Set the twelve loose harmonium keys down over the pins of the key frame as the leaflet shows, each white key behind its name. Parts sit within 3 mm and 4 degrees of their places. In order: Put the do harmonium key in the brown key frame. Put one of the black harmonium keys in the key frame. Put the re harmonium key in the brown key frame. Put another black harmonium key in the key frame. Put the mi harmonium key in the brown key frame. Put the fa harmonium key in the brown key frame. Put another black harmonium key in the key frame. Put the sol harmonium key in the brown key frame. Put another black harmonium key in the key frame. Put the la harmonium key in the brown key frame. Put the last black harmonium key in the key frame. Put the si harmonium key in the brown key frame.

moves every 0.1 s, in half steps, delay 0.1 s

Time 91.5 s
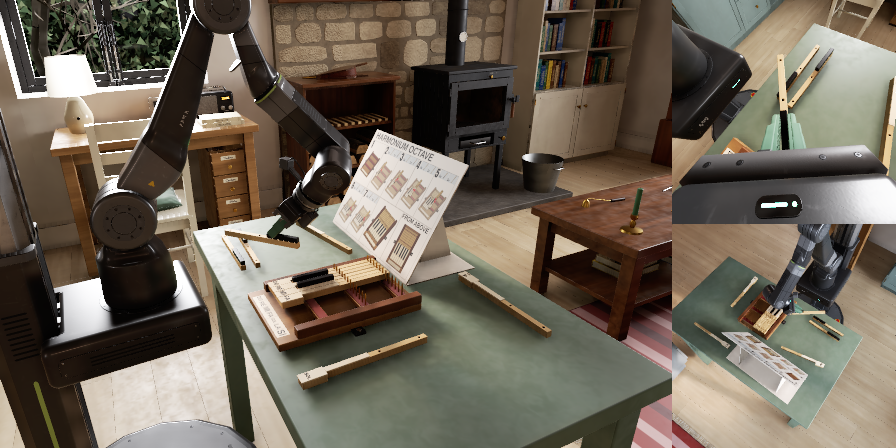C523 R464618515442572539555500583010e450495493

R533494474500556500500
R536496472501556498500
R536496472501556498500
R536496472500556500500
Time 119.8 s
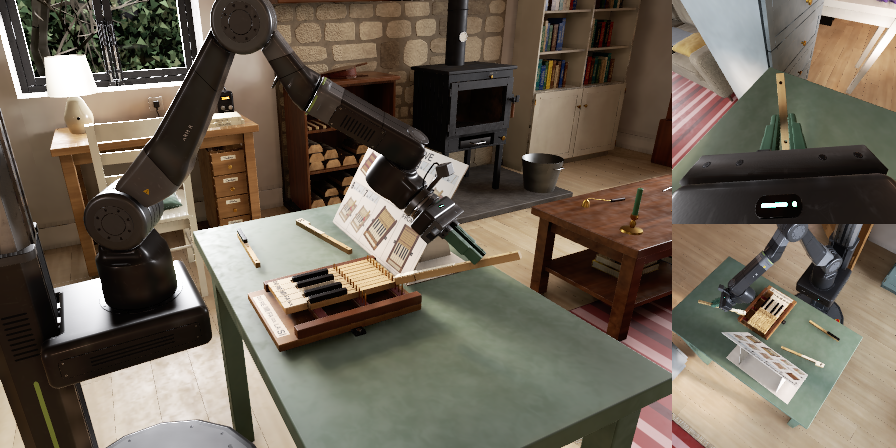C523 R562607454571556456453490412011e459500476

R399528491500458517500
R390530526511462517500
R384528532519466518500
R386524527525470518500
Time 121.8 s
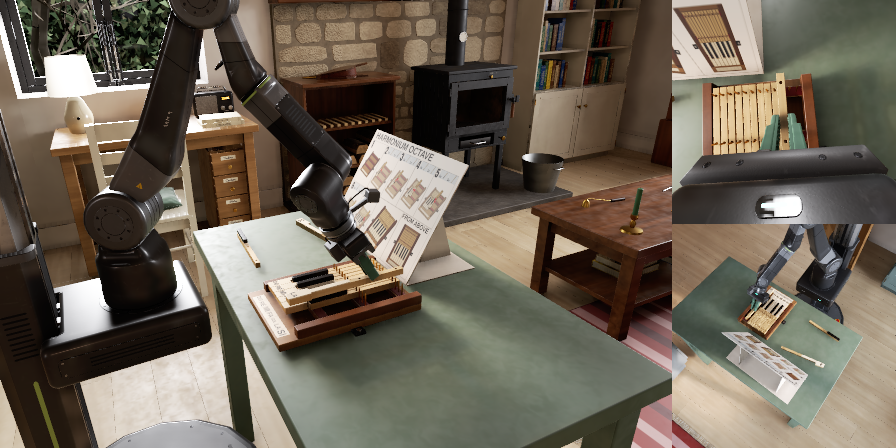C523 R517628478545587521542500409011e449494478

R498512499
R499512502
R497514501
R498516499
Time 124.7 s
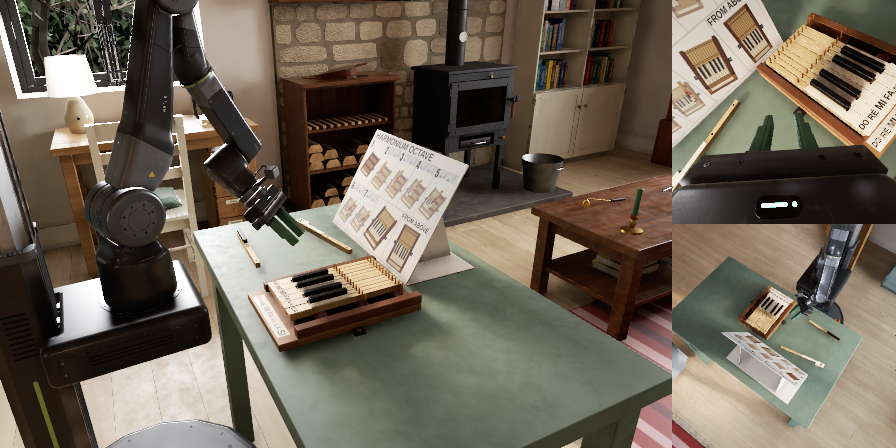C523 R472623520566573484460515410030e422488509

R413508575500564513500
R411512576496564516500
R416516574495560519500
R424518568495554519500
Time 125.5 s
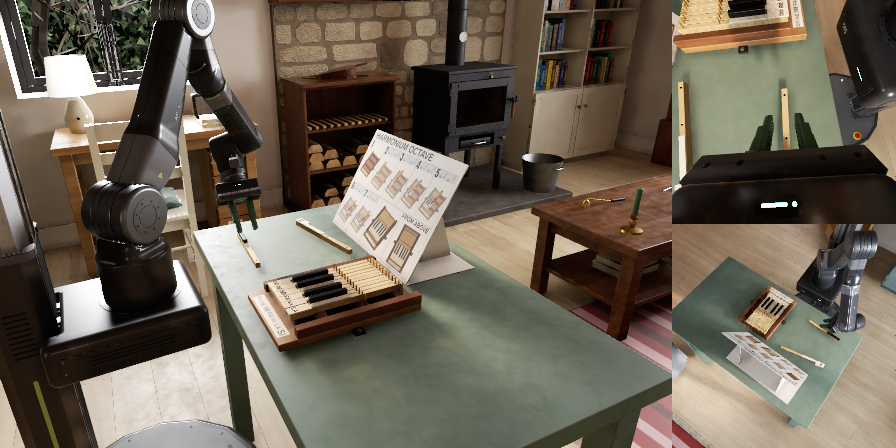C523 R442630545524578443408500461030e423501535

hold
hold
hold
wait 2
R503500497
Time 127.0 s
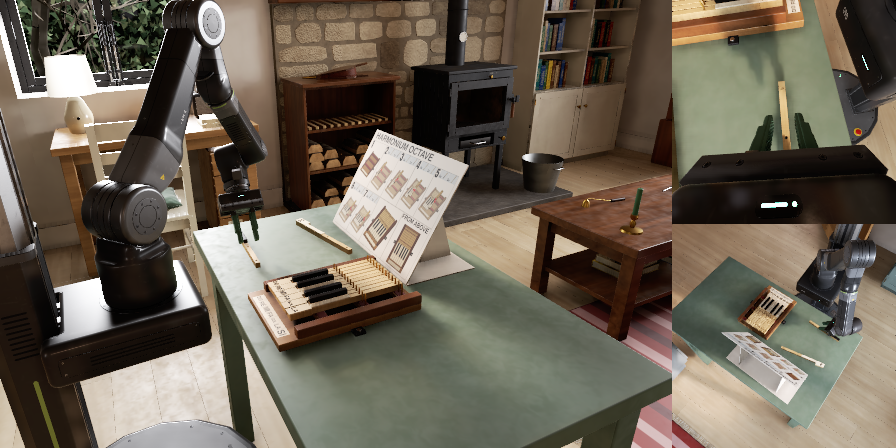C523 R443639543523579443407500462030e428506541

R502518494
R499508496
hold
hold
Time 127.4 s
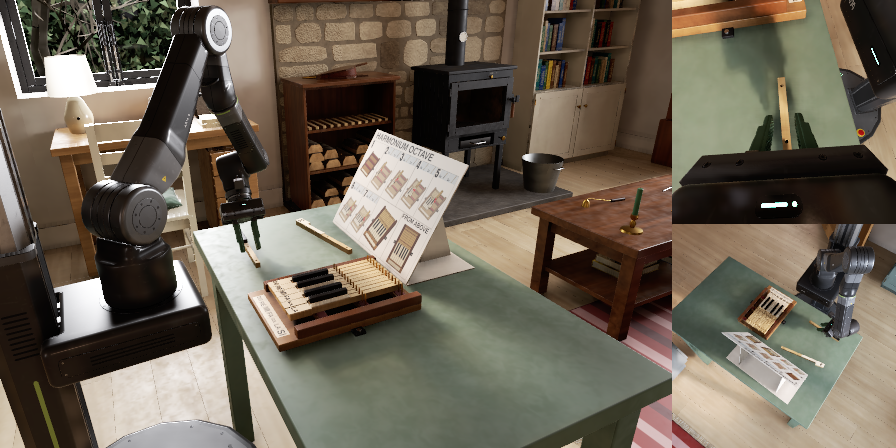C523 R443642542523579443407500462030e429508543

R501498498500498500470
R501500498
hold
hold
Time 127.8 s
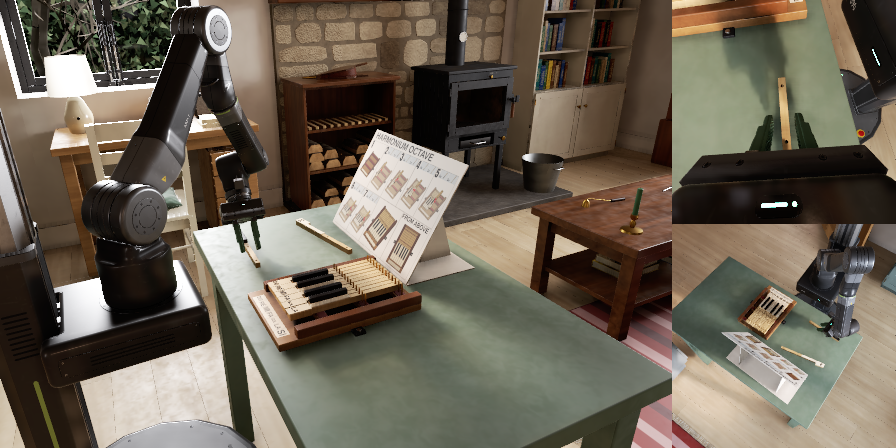C523 R443642542524579443408500462025e429508543

hold
hold
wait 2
R499488496
R503474492
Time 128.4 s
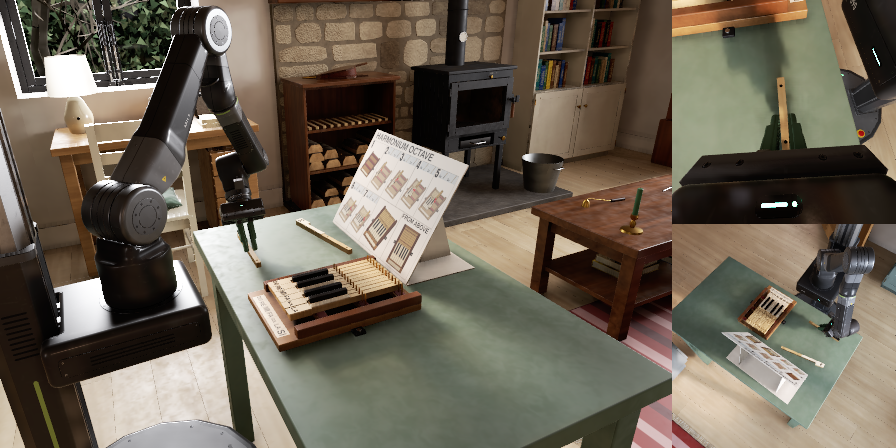C523 R443642542524579443408500462011e428508542

R514464484502496501500
R525458473501488498500
R537456462501478498500
R549460452501472498500
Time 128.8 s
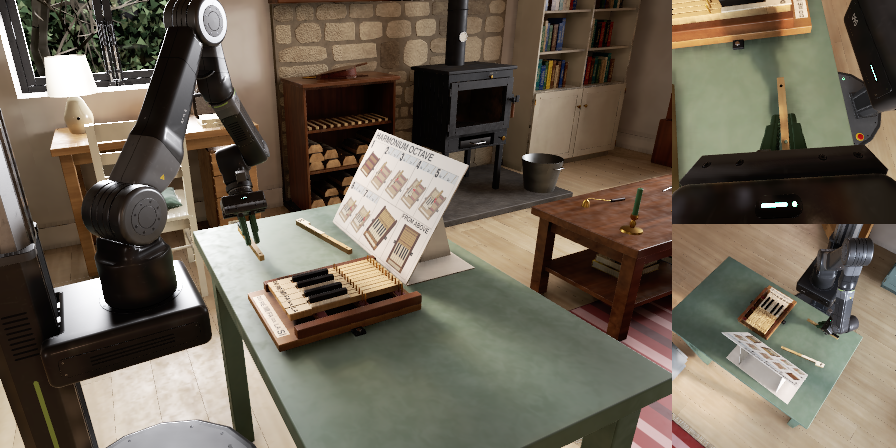C523 R448634538528579445410500455011e427500532

R558466445499466496500
R564472442500464494500
R564478442500464494500
R562482442498462495500
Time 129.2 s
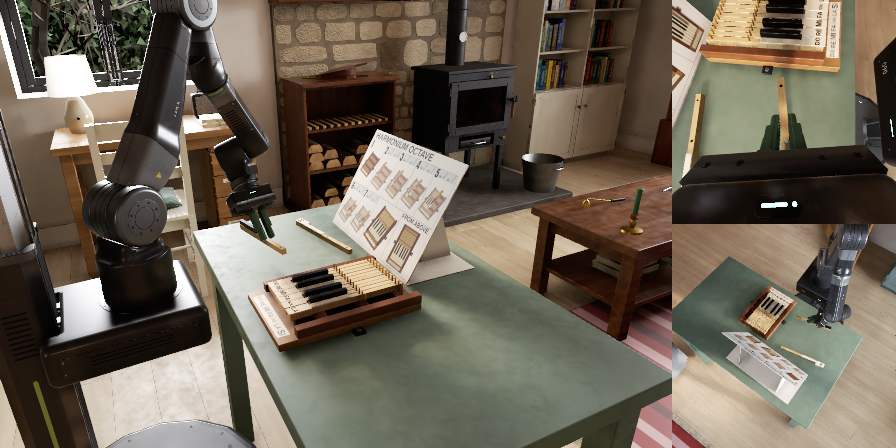C523 R461627526542578455425503434011e426493519

R562486442498462495500
R563488444500462494500
R563488444499462496500
R560488445499464497500
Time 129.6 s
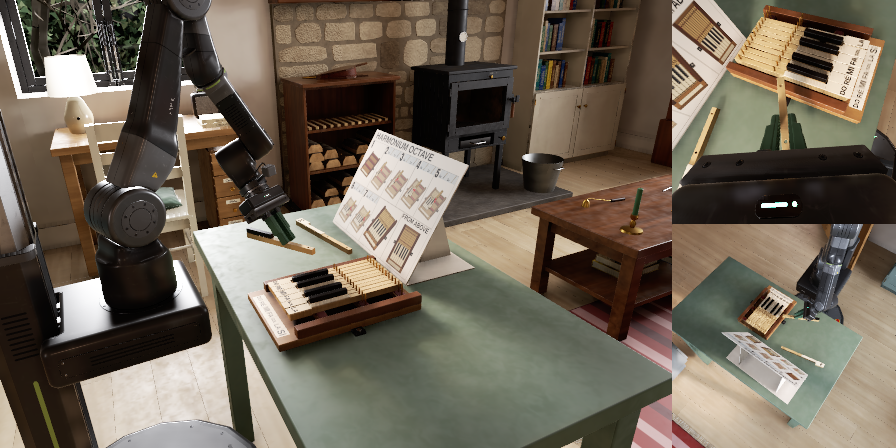C523 R475624514556576469447505415011e428489507

R558488445499464497500
R558490445496462499500
R558490447496462501500
R558490445496464501500
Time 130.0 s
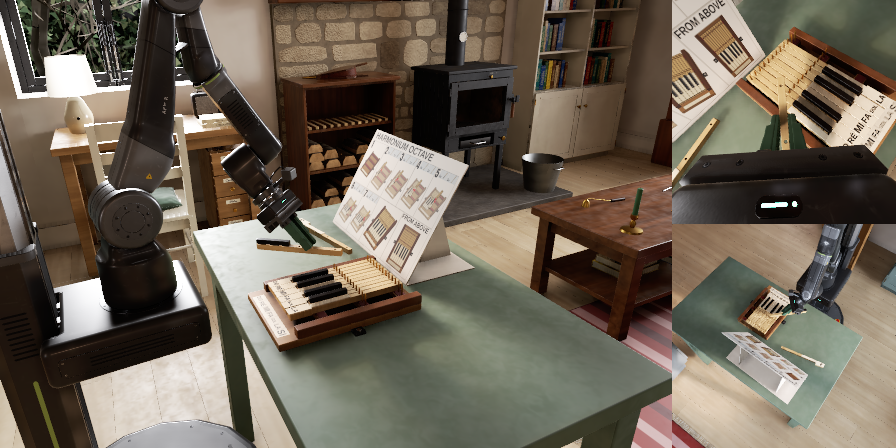C523 R488622502563576485473503404011e429487495

R561490443496464501500
R564492440497464503500
R569494440499464504500
R569498440501464504500
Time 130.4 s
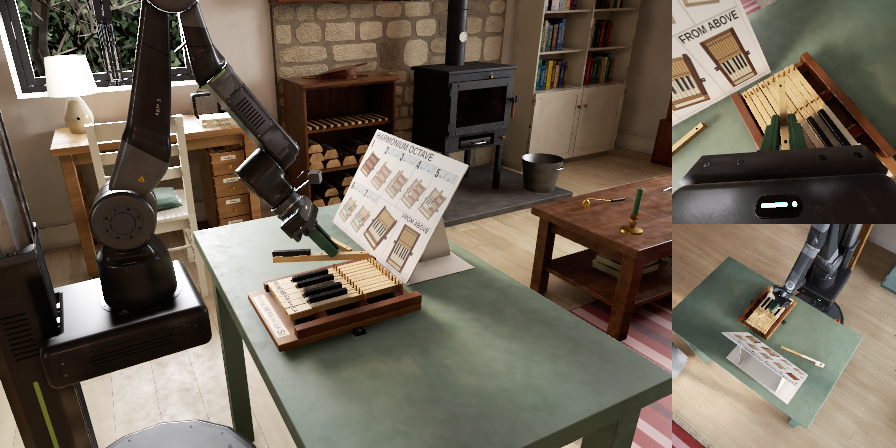C523 R503621489564577501501501400011e434487484

R562504446499464502500
R552508451498464499500
R540510459498468499500
R527514472497472501500
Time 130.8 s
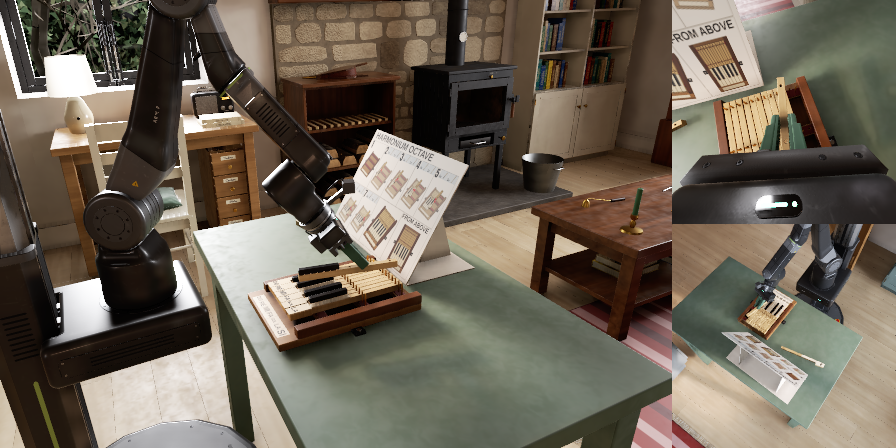C523 R516622478560578518529500404011e443491474

R514518484497480501500
R506516494499488502500
R503508499
hold
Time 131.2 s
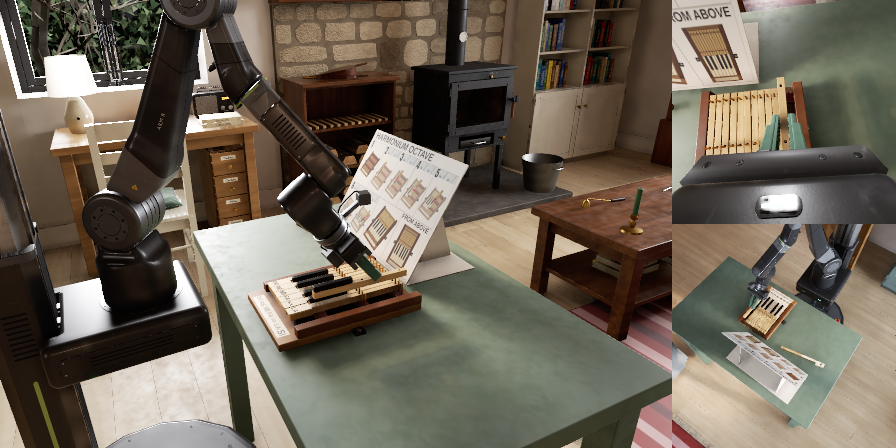C523 R519626475556579525541500409011e448494471

hold
hold
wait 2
R497498503
hold
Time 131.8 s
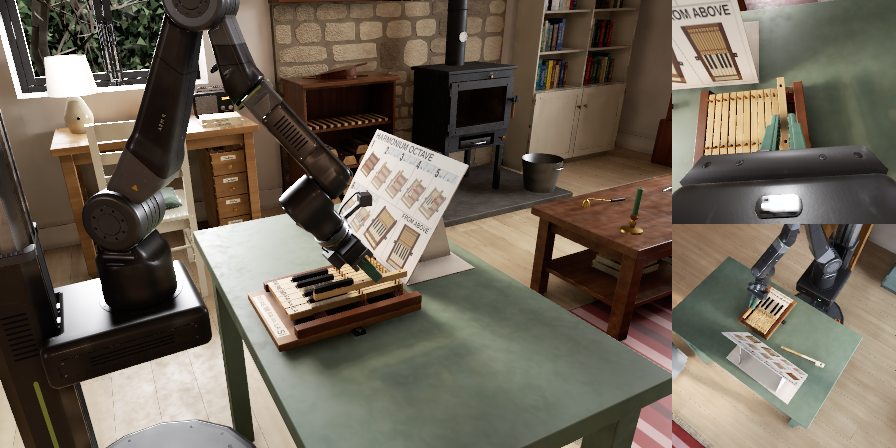C523 R519626475556579525541500409011e448494471

hold
R497500501
hold
hold
R497504501501498498500
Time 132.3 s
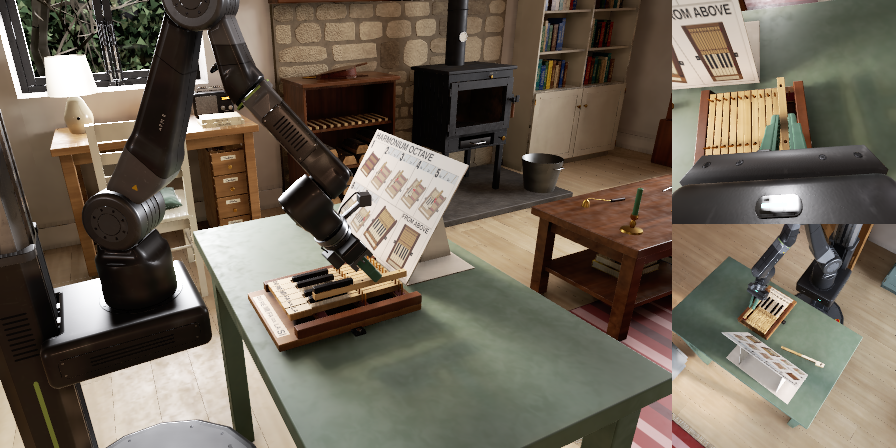C523 R519626475556579525541500409011e448494471

R497510501
R498512499501498498500
R497512501
R497514501
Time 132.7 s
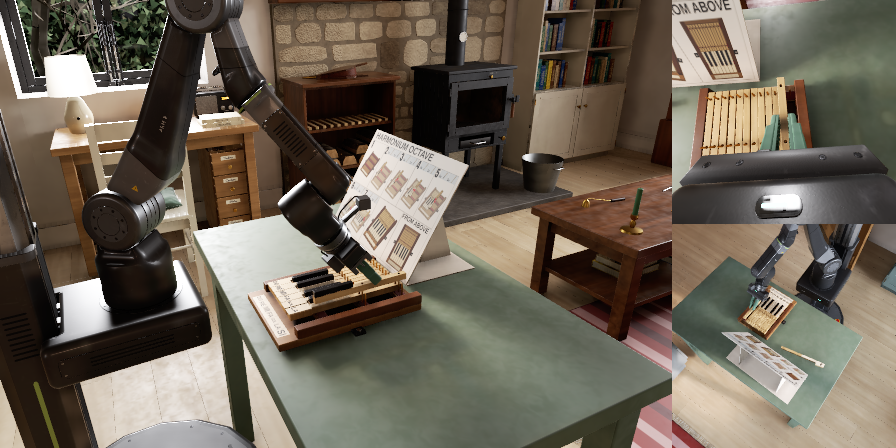C523 R519628475557578526542500409011e451495469

R497514501
R498514499
R498514499
R497514501
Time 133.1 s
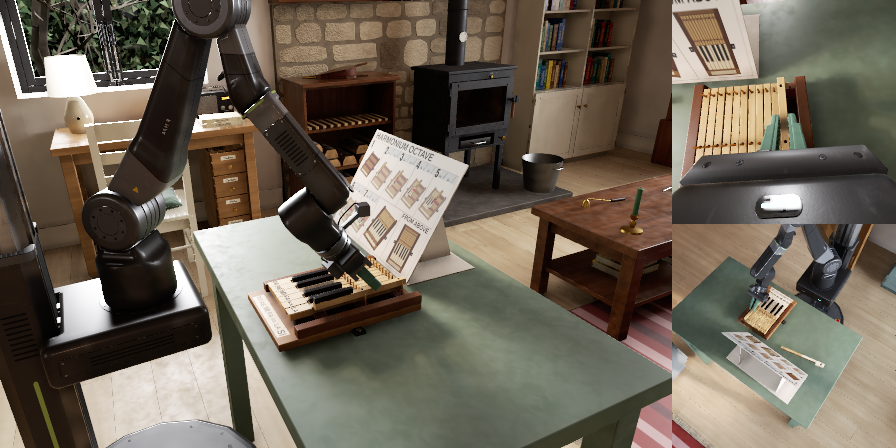C523 R519632475557578526543500409011e454497468

R497512503500502500500
R497506501
hold
hold
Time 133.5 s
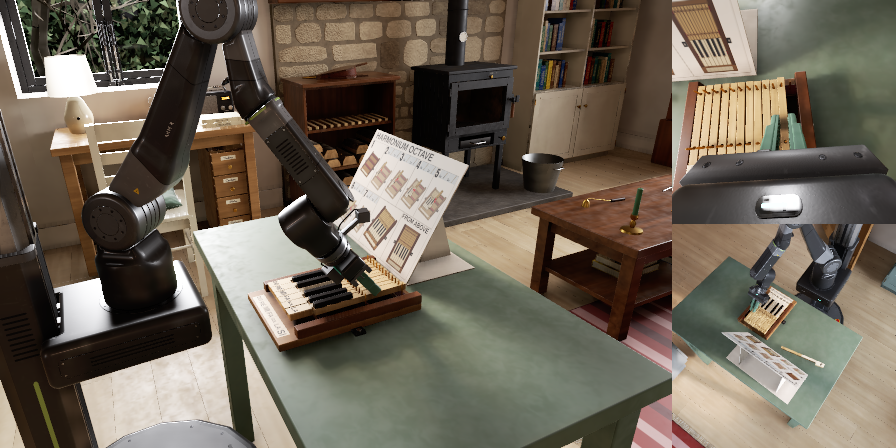C523 R519634475557578526542500409011e456498467

hold
R497498501500500500510
R497498501500500500506
hold
hold
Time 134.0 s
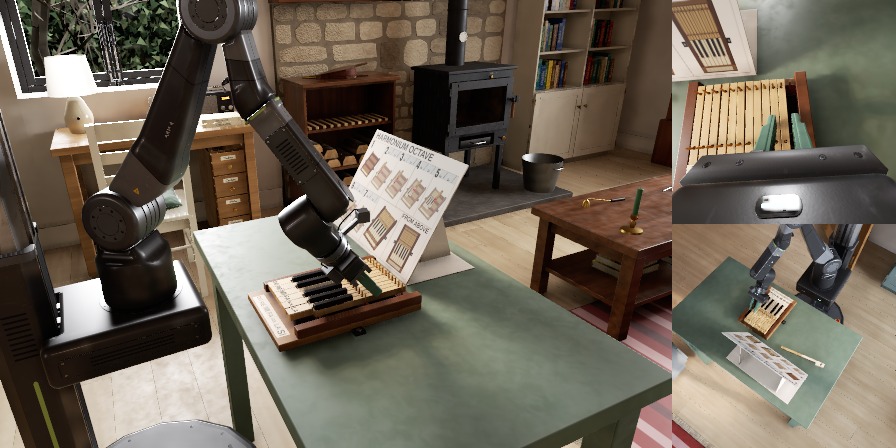C523 R519634475557578526542500409017e456498467

R498490506
R498474512499502497500
R495460526499510497500
R489454547503524499500
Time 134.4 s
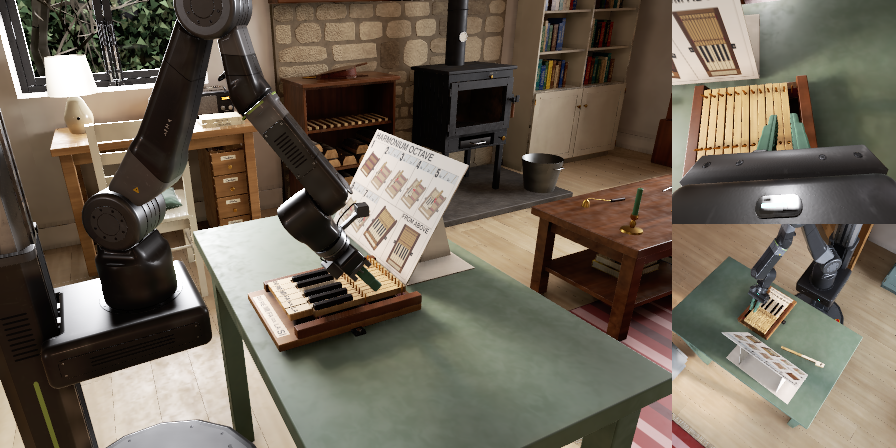C523 R518629478558578524539500408017e451495471

R484458567503530499513
R480470578501532496500
R477480581499532496500e464486564
R477484592500534494500e471494579
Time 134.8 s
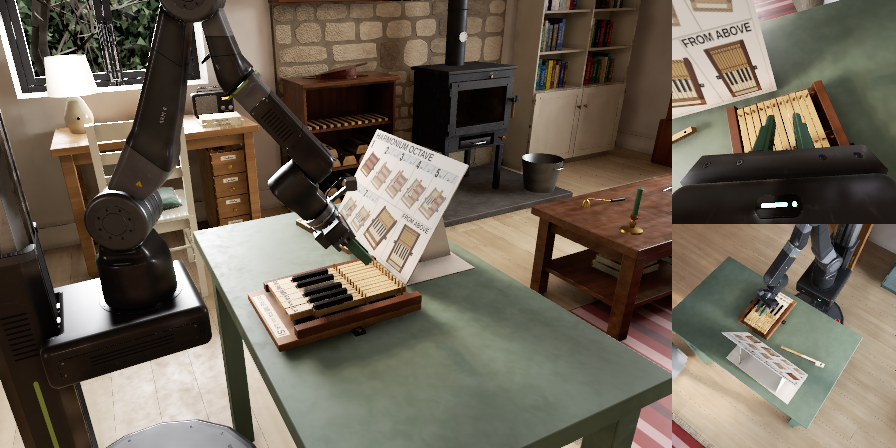C523 R514622494564577510515500401030e441490484

R476488606500536489500
R474494612500542487500
R472500611504548489500
R469504610505552491500
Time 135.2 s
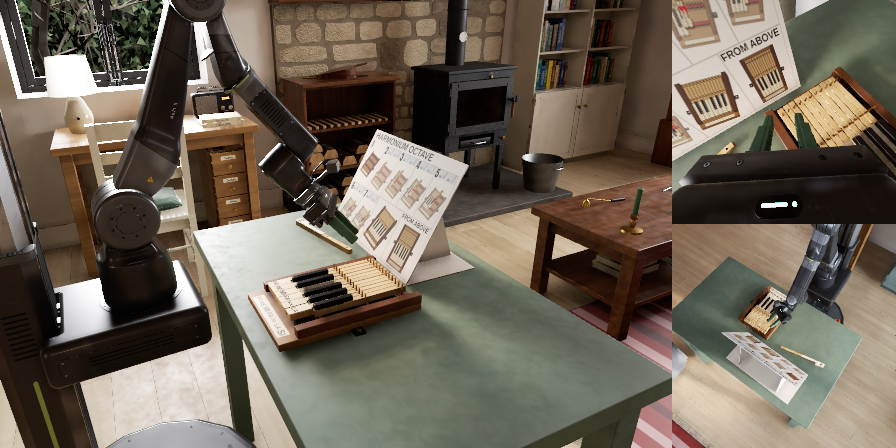C523 R509621518570571488483501402030e438492504

R467506607504554495500
R467510607503556499500
R466516605501556503500
R466520598499552504500
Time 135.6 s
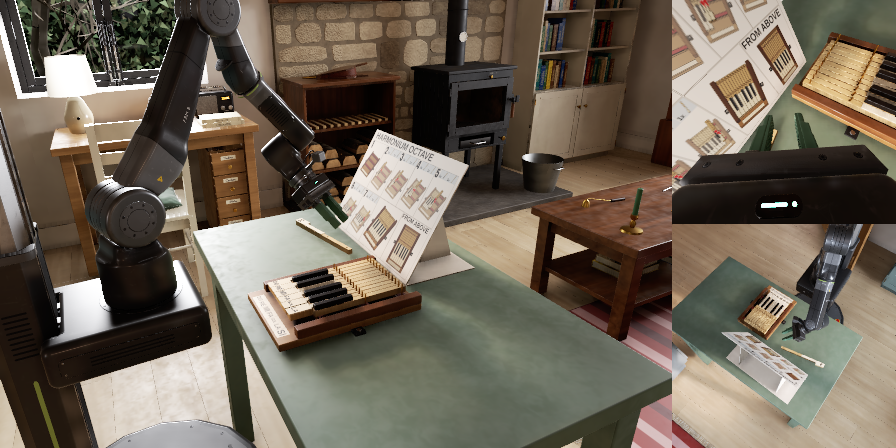C523 R501623542560570461443503418030e440501524

R470522587498548506500
R477526564498538506500
R486530538499528502500
R495520515500516500500
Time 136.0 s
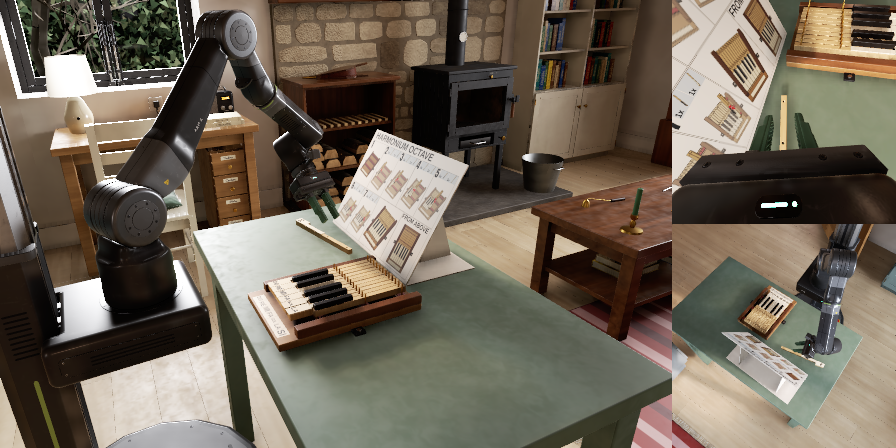C523 R495629558543571444421500439030e444513539

hold
R501498498
hold
hold
hold
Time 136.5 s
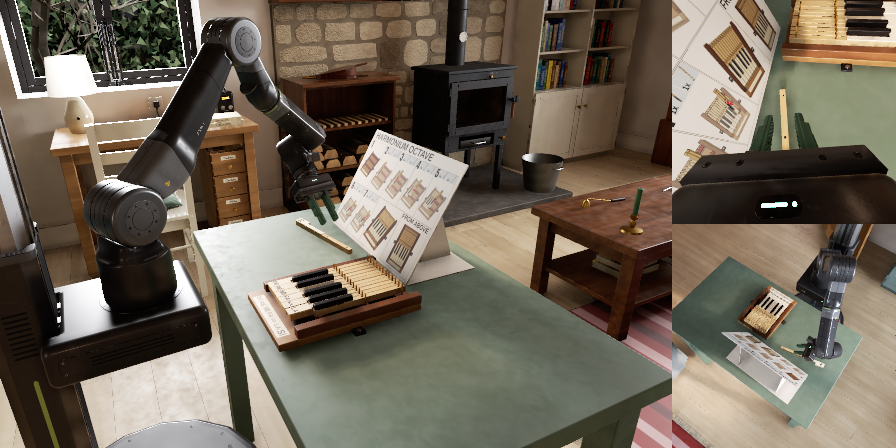C523 R495630558542571443420500440030e445514540

R501500496
R502498494
R502498494
hold
hold
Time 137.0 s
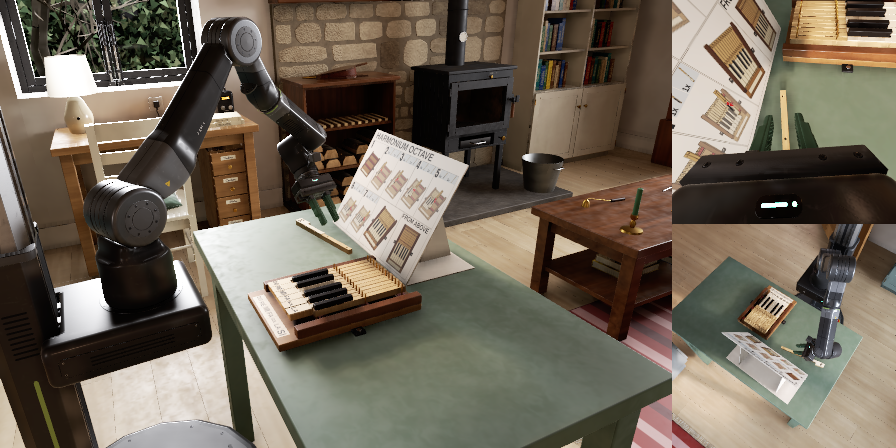C523 R496630558542571443420500440030e445514540

R502520494500502500500
R505540493
R507544492
R506538489
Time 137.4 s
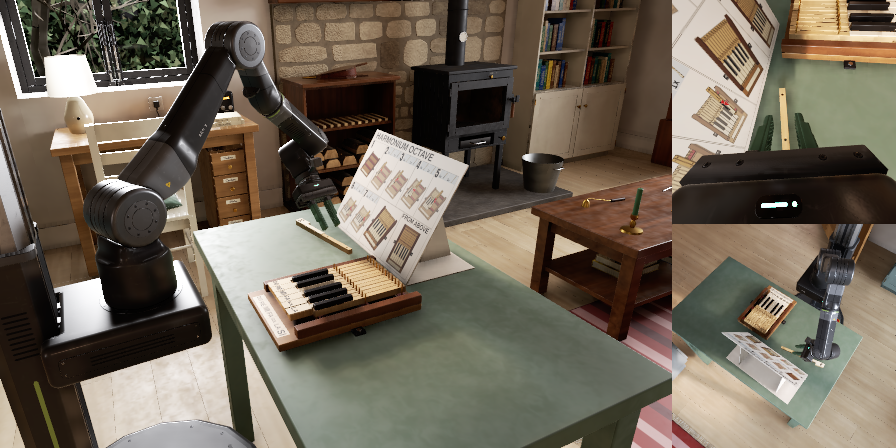C523 R497636557542571443419500441030e448519542

R503528491
R502520494
hold
R499502497
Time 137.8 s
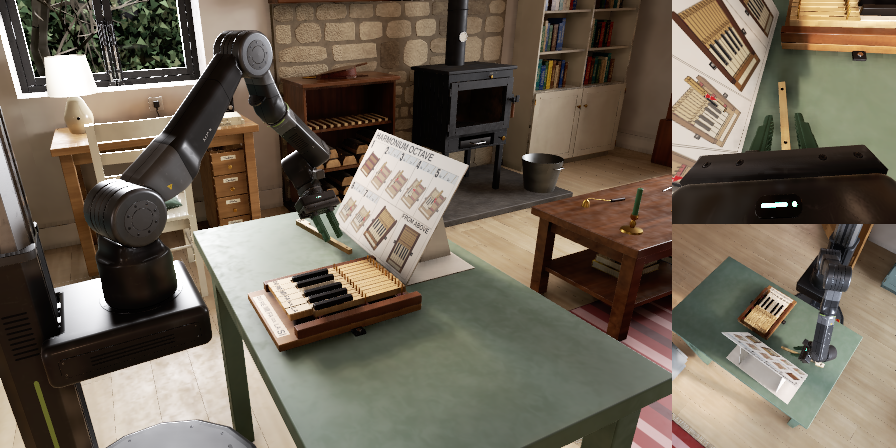C523 R498642556542571443419500441030e450521544

R499498497500500500470
hold
hold
R499500497
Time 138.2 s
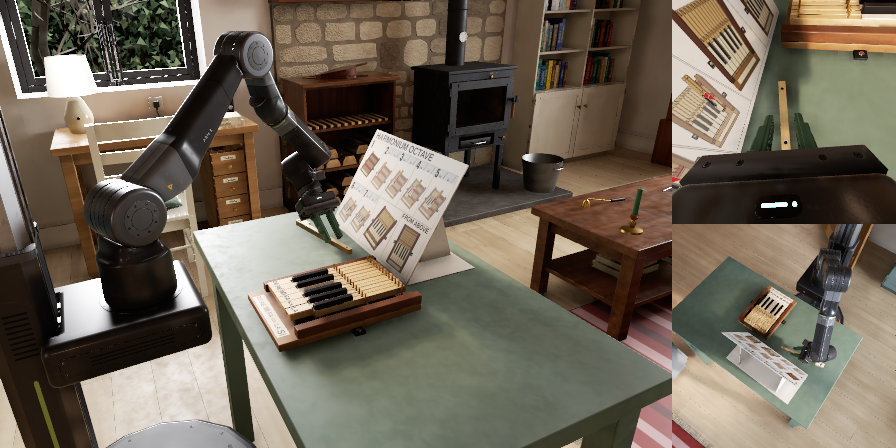C523 R498642556542571443419500441012e450521544

hold
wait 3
R501488496
R502476494502500501500
R504464484503496499500
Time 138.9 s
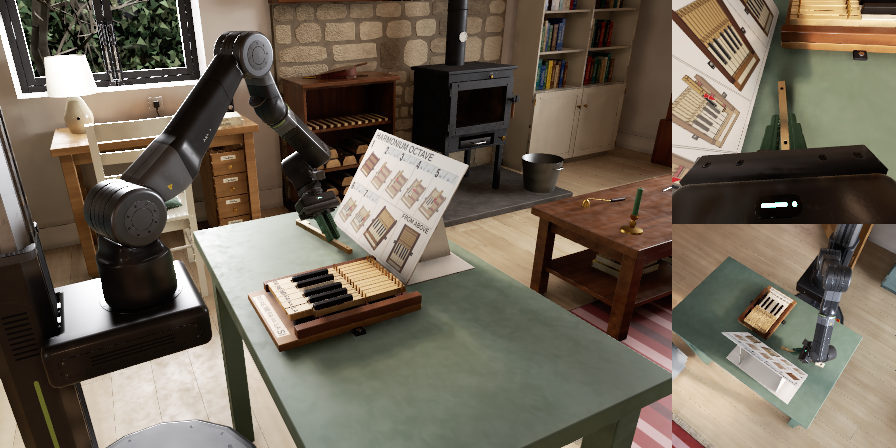C523 R498641555542571443419500441011e450520542

R507456470501490498500
R513454452501482498500
R519456437499474497500
R520462427499468497500
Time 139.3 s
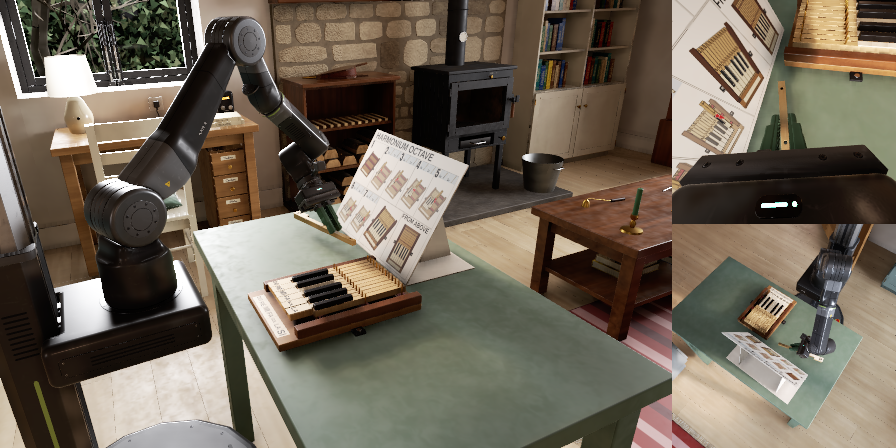C523 R500632548548571448426501433011e446509532

R522468423498466499500
R522472421500466500500
R522476423500466500500
R522478423499466502500
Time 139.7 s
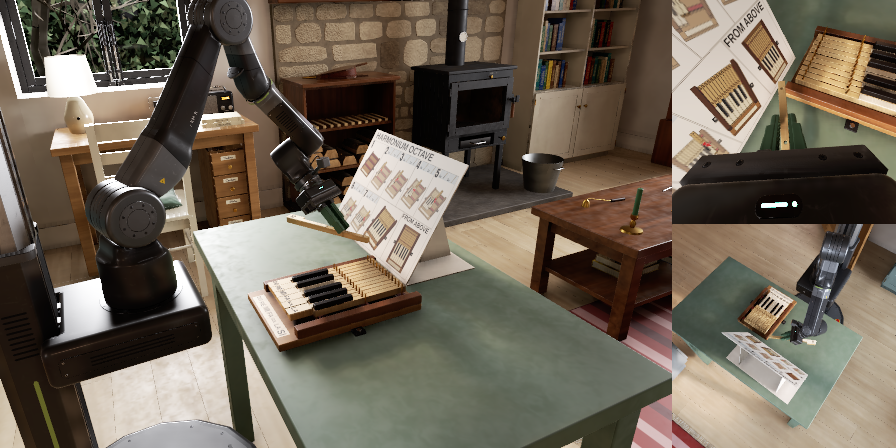C523 R506625531560570462446501416011e443499517

R522482423499464504500
R520484422501464504500
R517484423501466504500
R517484423499466504500
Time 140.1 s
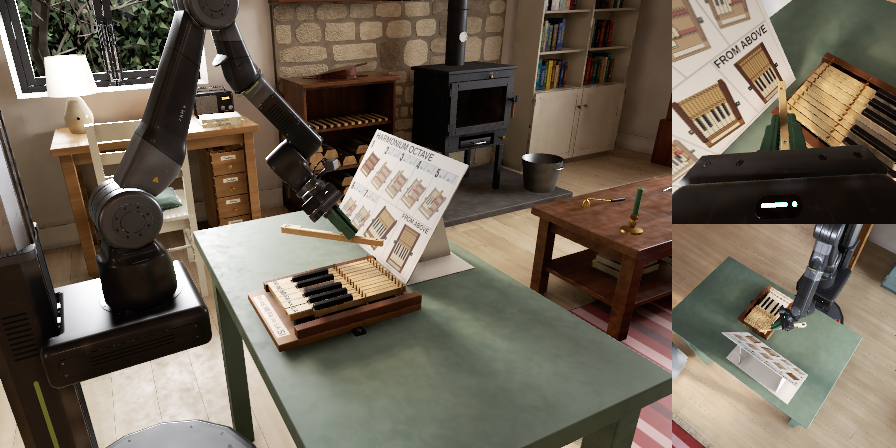C523 R511622514566572480471500404011e440492501

R519486424499466504500
R518490421501466504500
R518492421503466503500
R515496431502472501500
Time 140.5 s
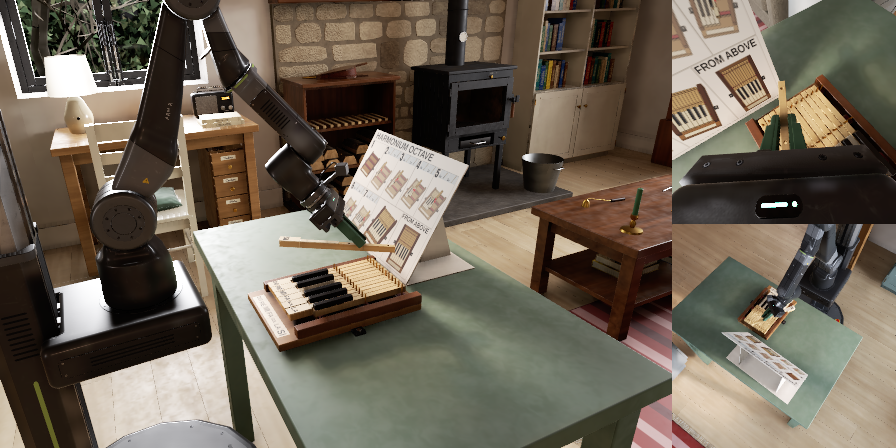C523 R515619497567574498498499400011e438489486

R512500443500476500500e508502448
R512502449501476498500
R513504441502472494500
R512512438502468494500
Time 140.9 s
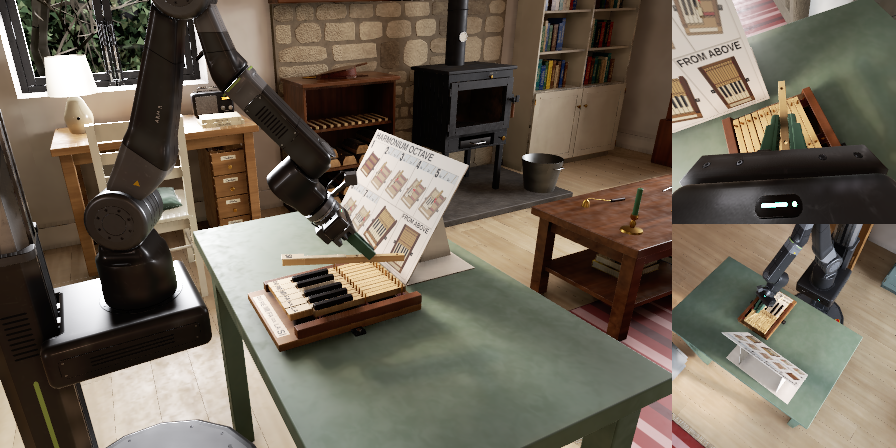C523 R518620484566574513518500402011e442490475

R509516446502470494500
R505520462499476496500
R503520475499484497500
R500518489501488498500
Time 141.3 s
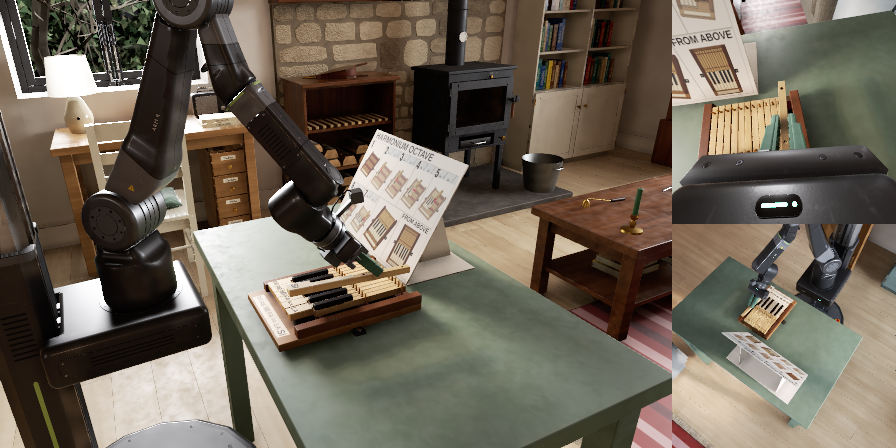C523 R521624473565571527538500408011e449494465

R499510497
hold
hold
hold
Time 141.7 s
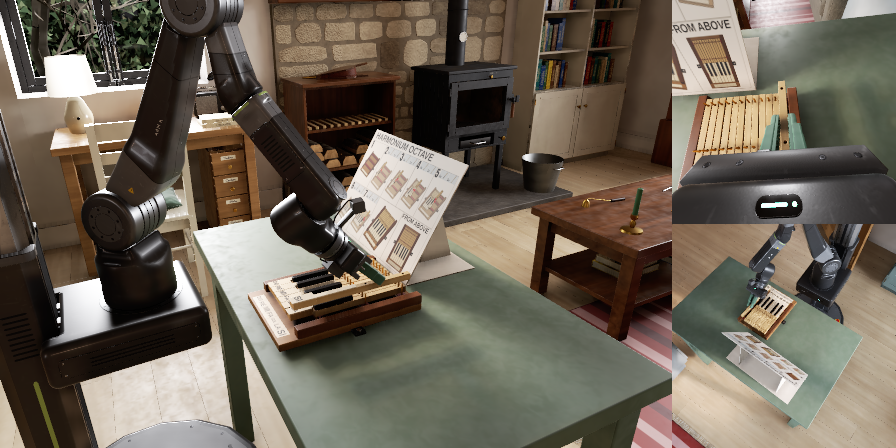C523 R521626472565570530542500409011e450496463

hold
hold
R497498503
hold
R497500503
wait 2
